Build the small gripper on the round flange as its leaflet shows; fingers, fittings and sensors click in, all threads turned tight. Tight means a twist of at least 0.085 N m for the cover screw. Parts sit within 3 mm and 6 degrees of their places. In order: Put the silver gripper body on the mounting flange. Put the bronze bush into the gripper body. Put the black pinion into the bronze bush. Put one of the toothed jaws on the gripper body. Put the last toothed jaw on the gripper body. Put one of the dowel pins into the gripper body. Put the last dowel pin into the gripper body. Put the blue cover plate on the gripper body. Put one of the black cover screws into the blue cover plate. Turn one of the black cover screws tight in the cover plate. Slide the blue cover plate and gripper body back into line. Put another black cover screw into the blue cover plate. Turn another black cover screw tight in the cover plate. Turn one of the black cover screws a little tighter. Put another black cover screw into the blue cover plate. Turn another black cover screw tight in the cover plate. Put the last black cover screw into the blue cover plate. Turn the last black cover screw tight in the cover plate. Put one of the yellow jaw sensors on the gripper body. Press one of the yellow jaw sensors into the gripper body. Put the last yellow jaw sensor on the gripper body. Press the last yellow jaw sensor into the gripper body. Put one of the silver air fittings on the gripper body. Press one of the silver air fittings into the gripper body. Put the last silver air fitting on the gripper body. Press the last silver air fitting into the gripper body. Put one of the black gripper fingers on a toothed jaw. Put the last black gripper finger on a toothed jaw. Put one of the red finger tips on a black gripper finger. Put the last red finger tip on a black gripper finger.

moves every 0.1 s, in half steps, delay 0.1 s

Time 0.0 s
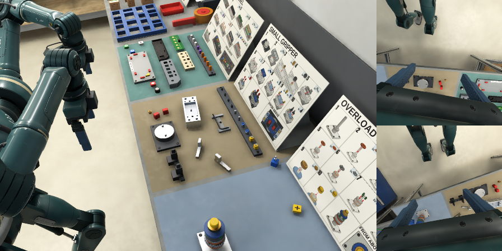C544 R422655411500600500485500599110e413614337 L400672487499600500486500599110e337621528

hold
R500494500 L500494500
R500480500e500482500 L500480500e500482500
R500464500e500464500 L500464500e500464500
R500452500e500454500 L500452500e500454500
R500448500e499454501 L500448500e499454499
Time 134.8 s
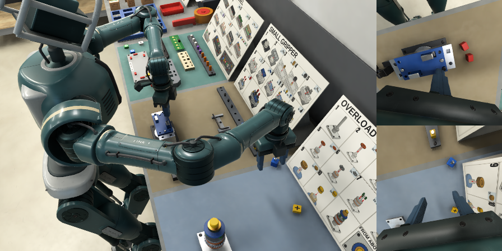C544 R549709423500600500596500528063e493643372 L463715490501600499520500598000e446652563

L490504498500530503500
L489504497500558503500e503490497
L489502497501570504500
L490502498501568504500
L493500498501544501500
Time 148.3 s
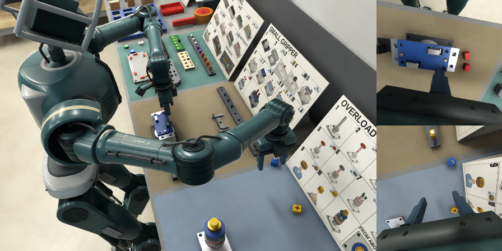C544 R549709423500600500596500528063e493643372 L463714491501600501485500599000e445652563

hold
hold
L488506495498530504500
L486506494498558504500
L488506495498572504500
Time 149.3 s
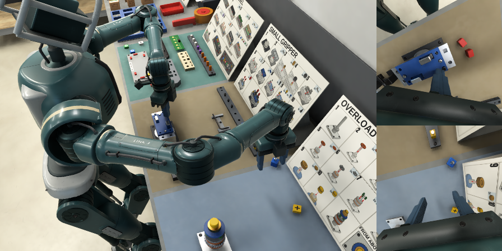C544 R549709423500600500596500528063e493643372 L462715489501600499536501593000e446652563

L493502501500506503500
L492502500500530503500
L490502498503554503500
L492502497503568503500
L493500498501568501500
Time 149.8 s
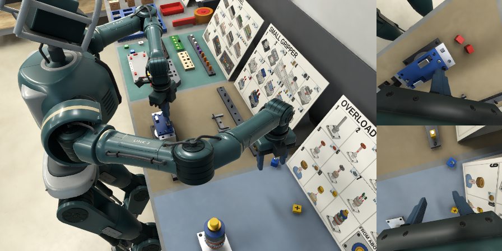C544 R549709423500600500596500528063e493643372 L462715489500600499559500581000e446651562

L496500498499544501500
hold
L500500500500502500500
hold
hold
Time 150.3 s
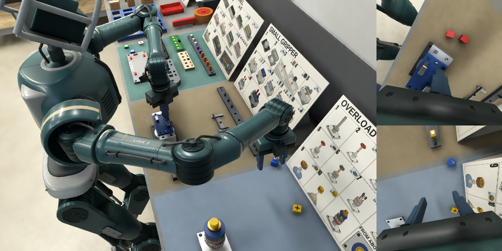C544 R549709423500600500596500528063e493643372 L461715489500600499578501562000e446651562

hold
L500500500500500500513
hold
hold
hold
L500500503501496501500
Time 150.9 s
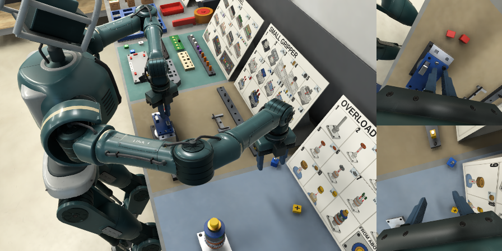C544 R549709423500600500596500528063e493643372 L461715489500600499578501562013e446651562

L500500503501460501500e501494499
L501500504500418500500
L501500507500394500500
L497500508501390501500
L492500509501388501500
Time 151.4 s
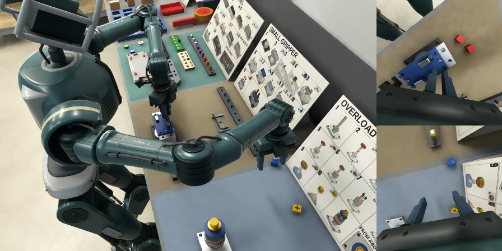C544 R549709423500600500596500528063e493643372 L463715489500600499531501595013e446652563

L488500508500388503500
L483502507498388504500
L478502506500388506500e496506504
L474502501498390507500e497502503
L470502497498394507488e499506501
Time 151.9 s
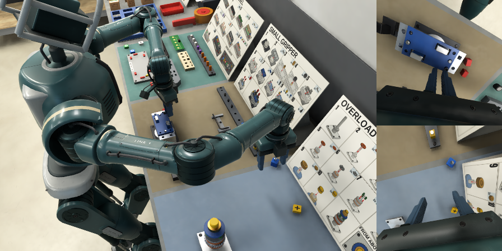C544 R549709423500600500596500528063e493643372 L464715492503600500436502577012e444653565

L469504493497430508500e499512499
L475506484495472507500
hold
L483504478495506507500
L484504476495542507500
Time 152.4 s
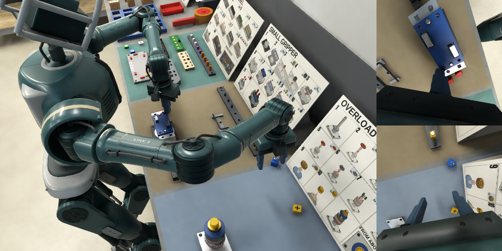C544 R549709424500600500596500528063e493643372 L463715494502600502410501545000e443653565

L486504475494584508500
L486504475494608508500
L484504476495612507500
L484504479497612505500
L484504485498608507500
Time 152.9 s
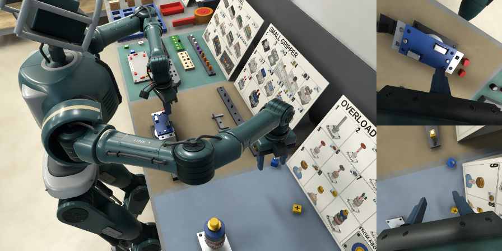C544 R549709423500600500596500528063e493643372 L463715491502600501469500595000e445653563

L485504489498572507500
L488504495497530505500
hold
hold
L490504498500528503500
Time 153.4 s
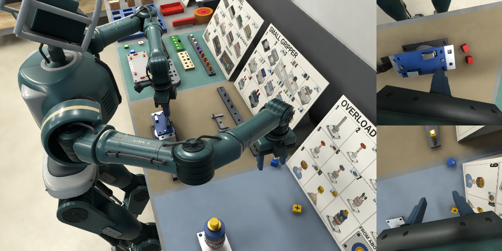C544 R549709423500600500596500528063e493643372 L463715490501600500511500599000e445652563

L489504497500558503500e503490497
L489504497501572504500
L489502497501568504500
L492502497500542503500
L494500500500516503500
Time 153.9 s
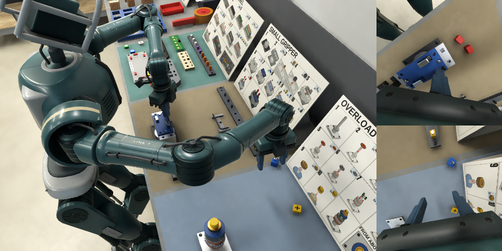C544 R549709423500600500596500528063e493643372 L462715489500600500557500582000e446651562

L494500500500504503500
hold
hold
L494500500500500500513
hold
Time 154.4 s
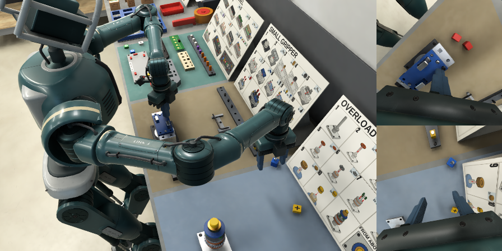C544 R549709423500600500596500528063e493643372 L462715489500600499560501580000e446651562

hold
hold
L501502507501492501500
L500500508501454501500
L498500510501414501500
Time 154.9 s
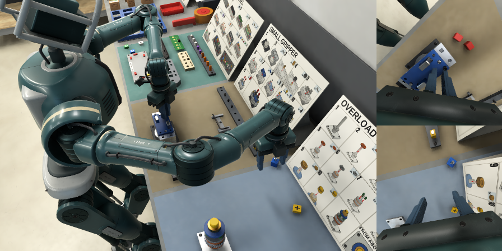C544 R549709423500600500596500528063e493643372 L462715489500600499555501583013e446651563

L495500510501394501500
L491500511501388504500
L487500509500388506500
L481502509500390506500
L476502506500390506500e494506505
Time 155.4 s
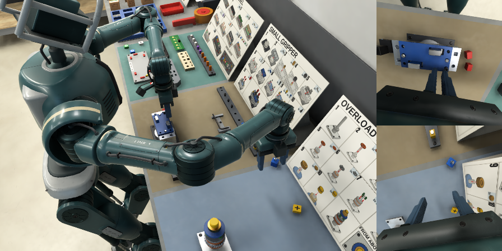C544 R549710423500600500596500528063e493643372 L464715491502600499464502593012e444654564

L473502500500390506500e499504501
L469502495498390507500e499508501
L467504490495396507488e497514503
L470506484494434508500
hold
